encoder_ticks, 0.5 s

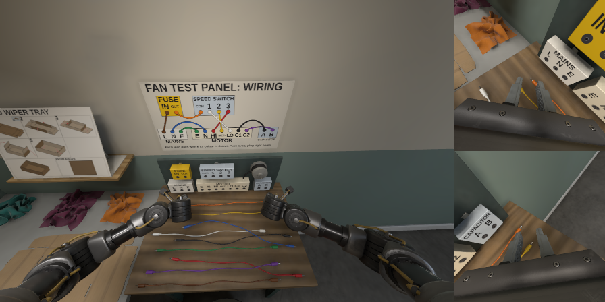R joints 36 32 -70 105 2 -99 -80, 539 -261 980, 54 -45 -71, -64 -77 0, 29. L joints 30 30 -58 105 -22 -101 -67, 531 260 979, 54 45 -71, 64 -77 0, 29. Torso joints 937. Base. Head 0 40. Camera 135 0 1643, 77 0 -64, 0 -100 0
2452,2414,1253,3240,2071,918,1132,29,2394,2388,1385,3248,1799,903,1289,29,937,0,0,2048,2048,2504

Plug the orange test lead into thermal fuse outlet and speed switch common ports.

2478,2283,1271,2975,2103,936,1194,29,2444,2285,1382,3045,1849,877,1360,29,937,0,0,2048,2048,2504
